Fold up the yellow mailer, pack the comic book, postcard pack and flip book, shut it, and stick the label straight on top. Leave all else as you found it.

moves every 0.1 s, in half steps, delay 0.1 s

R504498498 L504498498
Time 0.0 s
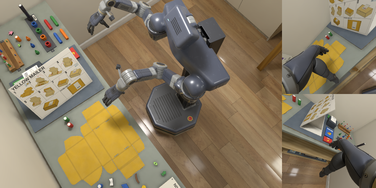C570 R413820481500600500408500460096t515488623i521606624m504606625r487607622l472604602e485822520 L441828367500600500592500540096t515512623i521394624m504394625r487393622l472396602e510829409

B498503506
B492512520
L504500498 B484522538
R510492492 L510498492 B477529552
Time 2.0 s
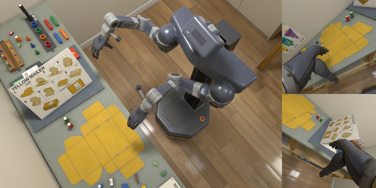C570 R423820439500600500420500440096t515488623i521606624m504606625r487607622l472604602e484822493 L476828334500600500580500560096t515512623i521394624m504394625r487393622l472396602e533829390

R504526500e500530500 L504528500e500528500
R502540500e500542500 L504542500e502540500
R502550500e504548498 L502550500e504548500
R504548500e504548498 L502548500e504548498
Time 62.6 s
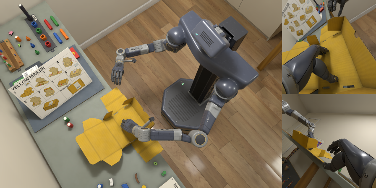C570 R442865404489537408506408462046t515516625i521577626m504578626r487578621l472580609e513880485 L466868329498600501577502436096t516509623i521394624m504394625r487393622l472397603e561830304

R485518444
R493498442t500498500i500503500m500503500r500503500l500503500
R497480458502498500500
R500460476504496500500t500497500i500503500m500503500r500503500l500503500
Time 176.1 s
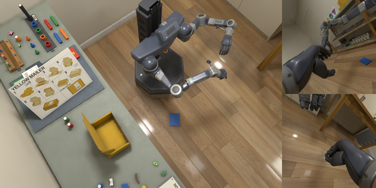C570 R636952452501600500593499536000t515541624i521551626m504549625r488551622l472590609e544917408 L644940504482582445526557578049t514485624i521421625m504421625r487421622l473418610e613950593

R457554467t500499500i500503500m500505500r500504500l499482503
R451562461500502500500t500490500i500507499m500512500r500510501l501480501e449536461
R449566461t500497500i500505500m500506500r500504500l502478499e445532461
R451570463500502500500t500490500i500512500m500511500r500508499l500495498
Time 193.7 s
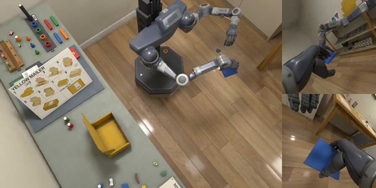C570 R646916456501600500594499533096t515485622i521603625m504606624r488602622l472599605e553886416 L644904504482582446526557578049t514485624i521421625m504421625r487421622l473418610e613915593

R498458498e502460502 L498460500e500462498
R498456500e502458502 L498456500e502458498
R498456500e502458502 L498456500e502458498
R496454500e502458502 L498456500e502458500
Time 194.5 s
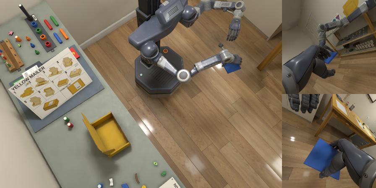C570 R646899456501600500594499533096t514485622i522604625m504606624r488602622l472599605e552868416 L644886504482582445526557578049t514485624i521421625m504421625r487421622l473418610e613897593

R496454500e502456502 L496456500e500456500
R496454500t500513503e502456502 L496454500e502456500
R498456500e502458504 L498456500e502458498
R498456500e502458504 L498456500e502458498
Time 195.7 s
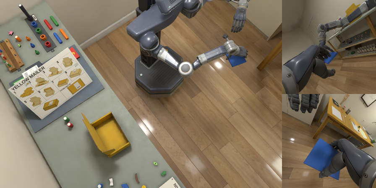C570 R646871456501600500594499533096t515486622i521604625m504606624r488603622l472599605e552841416 L644859504482582446526557578049t514485624i521421625m504421625r487421622l473418610e613870593

R496464500e502466502 L496464500e502466498
R496464500e502466502 L498464500e502466498
R498464500e502466502 L498464500e502466498
R498462500e502466502 L498464500e502464498
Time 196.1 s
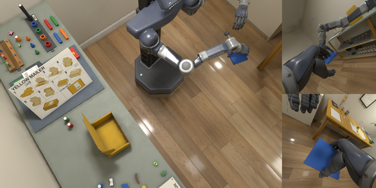C570 R646864456501600500594499533096t515486622i521604625m504606624r488603622l472599605e552833416 L644851504482582446526557578049t514485624i521421625m504421625r487421622l473418610e613862593

R496462500e502464502 L496462498e502462498
R496464500e502464502 L496466500e500464498
R496470498e502466502 L496472500e498468498
R498476500e502474502 L498478500e500476498
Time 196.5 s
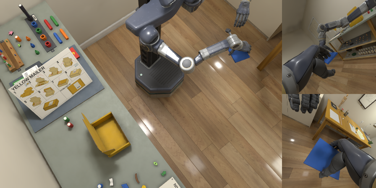C570 R646856456501600500594499533096t515486622i521604625m504606624r488603622l472599605e552825416 L644844504482582446526557578049t514485624i521421625m504421625r487421622l473418610e613854593

R498484500e502486502 L498484500e502484498
L498490500
R496494500
L496496500
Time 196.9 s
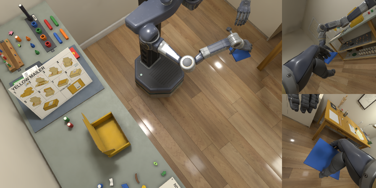C570 R646853456501600500594499533096t515486622i521604625m504606624r488603622l472599605e552822416 L645841504482582446526557578049t514485624i521421625m504421625r487421622l473418610e612851593

hold
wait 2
R498492500t498513503 L496494500
R498480500e502482504 L496482500e502482498
R496466500e502466502 L496466500e502466498
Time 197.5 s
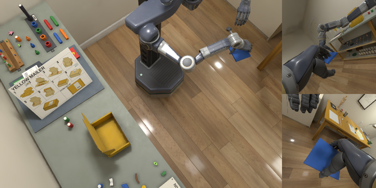C570 R646853456501600500594499533096t515486622i521604625m504606624r488603622l472599605e552821416 L644840504482582445526557578049t514485624i521421625m504421625r487421622l473418610e612851593

R496452500e502456502 L496452500e504456498
R496448500e504456504 L496448500e506454498
R496450500e504458504 L498452500e504456498
R496456500e502458504 L498456500e502458498
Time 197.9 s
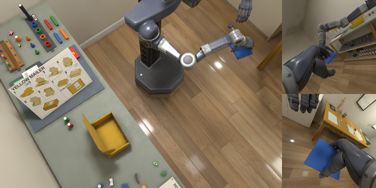C570 R646843456501600500594499533096t514485622i521604625m504606624r488603622l472599605e552813416 L644831504482582446527557578049t514485624i521421625m504421625r487421622l473418610e613842593

R496456500t500513503e502458504 L498456500e502458498
R498456500e502458504 L496456500e502458498
R496456500e502458504 L496456500e502458498
R496458500e502460502 L496460500e502460498
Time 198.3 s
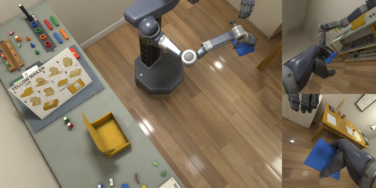C570 R646834456501600500594499533096t514486622i521604625m504606624r488603622l472599605e552803416 L644822504482582446526557578049t514485624i521421625m504421625r487421622l473418610e613833593

R496462500e502462502 L498464500e500462498
R498472500e502468502 L498474500e498468498
L496486500
hold
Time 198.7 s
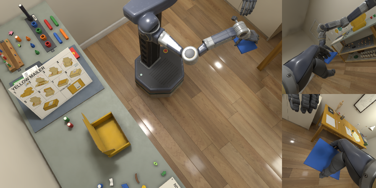C570 R646827456501600500594499533096t514486622i521604625m504606624r488603622l472599605e552795416 L645815504482582446526557578049t514485624i521421625m504421625r487421622l473418610e613824593

hold
R496494500
hold
Rt501513503
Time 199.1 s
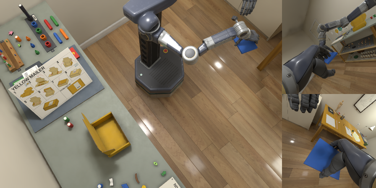C570 R646827456501600500594499533096t514486622i521604625m504606624r488603622l472599605e552795416 L644814504482582446526557578049t514485624i521421625m504421625r487421622l473418610e612824593

B501499496
B502497489
B504495481
B506492474
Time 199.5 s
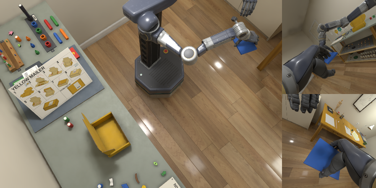C570 R645826454501600500595499532096t516486622i521604625m504606624r488603622l472599605e551795414 L644814502481582446527558577049t514485624i521421625m504421625r487421622l473418610e613824591

L496498496 B508490467
B509488459
B510487452
B511485447
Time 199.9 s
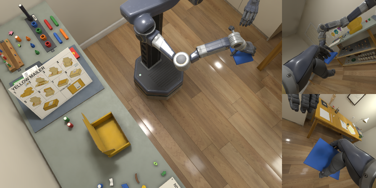C570 R637826433501600500598499521096t516486622i521604625m504606624r488603622l472599605e540795406 L641814480475582448536557573049t514485624i521421625m504421625r487421622l473418610e620824576

B513483441
B514481436
Rt498513503i499487503 B514480431
B515479427
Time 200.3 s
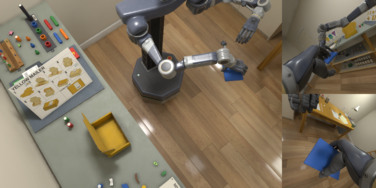C570 R618826403501600500600499502096t516486622i521604625m504606624r488603622l472599605e519795395 L631814448466582454549557565049t514485624i521421625m504421625r487421622l473418610e628824548

B516478423
B516477421
B516476419
B517476417
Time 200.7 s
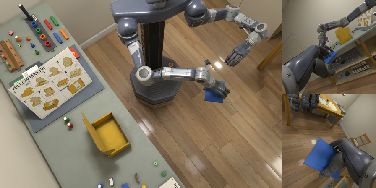C570 R587826370501600500598499479096t514485622i521603625m504606624r488602622l472599605e489795386 L610814411456582463563557552049t514485624i521421625m504421625r487421622l473418610e630824510

B517476417
B517476417
B517476418
B517476420
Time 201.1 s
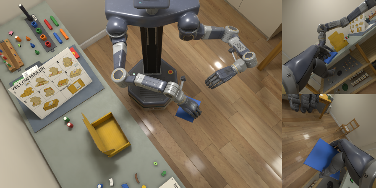C570 R545826344501600499589499455096t514485622i521603625m504606624r488602622l472599605e455795384 L578814378448582475574557534049t514485624i521421625m504421625r487421622l473418610e623824469

B516477423
B516478425
B515480428
B514481433
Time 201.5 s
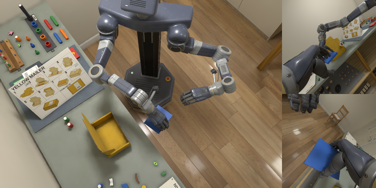C570 R502826330501600499576499435096t514485622i521603625m504606624r488602622l472599605e423795390 L542814356444582488580557516049t514485624i521421625m504421625r487421622l473418610e606824433

B513482439
B512484444
B510486450
B509487456
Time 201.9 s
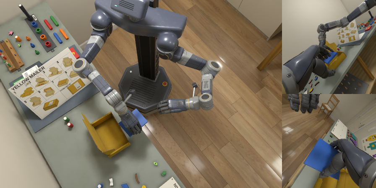C570 R467826327501600499563499422096t514485622i521603625m504606624r488602622l472599605e400795400 L511814344443582499582557501049t514485624i521421625m504421625r487421622l473418610e587824407

B508489463
B507492470
Rt501513503 B505494478
B503496485
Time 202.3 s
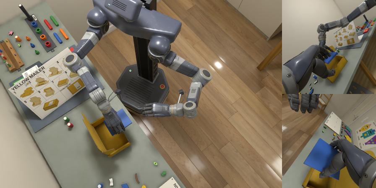C570 R447826328501600499555498416096t514485622i521603625m504606624r488602622l472599605e386795409 L492814341443582505582557493049t514485624i521421625m504421625r487421622l473418610e573824394

B502498493
hold
hold
hold
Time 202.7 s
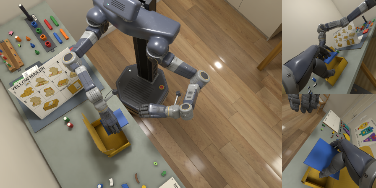C570 R443826328501600499553499415096t516486622i521604625m504606624r488602622l472599605e383795411 L489814340443582506581557491049t514485624i521421625m504421625r487421622l473418610e570824391

Rt498513503
hold
hold
hold
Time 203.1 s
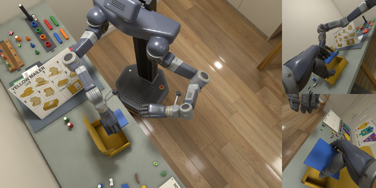C570 R443826328501600499553499415096t515486622i521604625m504606624r488602622l472599605e383795411 L489814340443582506581557491049t514485624i521421625m504421625r487421622l473418610e570824391

R494508498
R488520492
R476538480
R468554470
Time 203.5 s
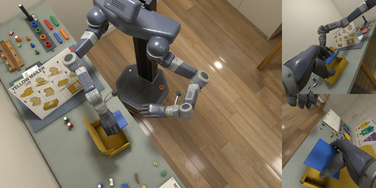C570 R442830326501600499553499415096t515485622i521603625m504606624r488602622l472599605e383796411 L489814340443582506581557491049t514485624i521421625m504421625r487421622l473418610e570824391

R464564469
R466562471
R474544478
R484526488
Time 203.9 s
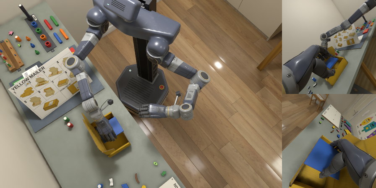C570 R434843319501600499553499415096t514485622i521603625m504606624r488602622l472599605e385804410 L489814340443582506581557491049t514485624i521421625m504421625r487421622l473418610e570824391

R492510496
hold
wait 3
R500496504
R500494504
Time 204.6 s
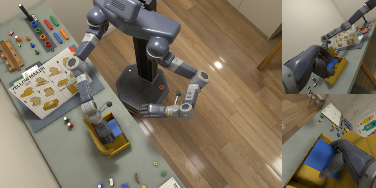C570 R432846317501600499553499415096t514485622i521603625m504606624r488602622l472599605e386806410 L489814340443582506581557491049t514485624i521421625m504421625r487421622l473418610e570824391

hold
R500496504
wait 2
R500508500e506496496
R500518496
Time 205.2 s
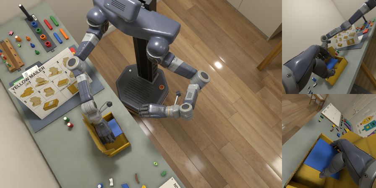C570 R433845318501600499553499415096t514485622i521603625m504606624r488602622l472599605e386806410 L489814340443582506581557491049t514485624i521421625m504421625r487421622l473418610e570824391

R500534498
R500548502
R498558504
R498558504
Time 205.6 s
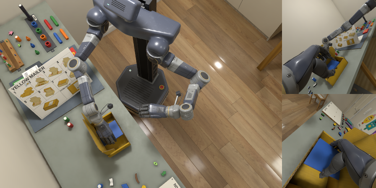C570 R433853317501600499553499415096t514485622i521603625m504606624r488602622l472599605e387809410 L489814340443582506581557491049t514485624i521421625m504421625r487421622l473418610e570824391

R500548504
R500534502
R498524502
R498518502
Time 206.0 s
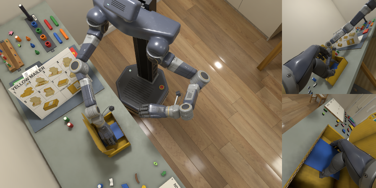C570 R433864317501600499553499415096t514485622i521603625m504606624r488602622l472599605e388815410 L489814340443582506581557491049t514485624i521421625m504421625r487421622l473418610e570824391

R496514502
R496510502t500509502i500491502r500497501
R498504502t500503501i500497501r500499500l500501500
Rt500499500i500501500m500501500r500501500
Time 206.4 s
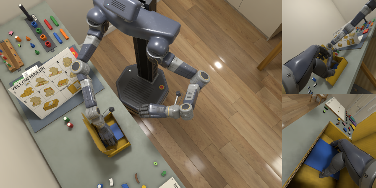C570 R432868316501600499553499415096t515486622i521603625m504606624r488602622l472599605e388817411 L489814340443582506581557491049t514485624i521421625m504421625r487421622l473418610e570824391

Rt500498500i500502500m500503499r500502500l500502499
Rt500498499i500502499m500504497r500504500l500503499
Rt500497499i500503499m500505497r500505499l500503498
Rt500492495i500512494m500511494r500509495l500511492
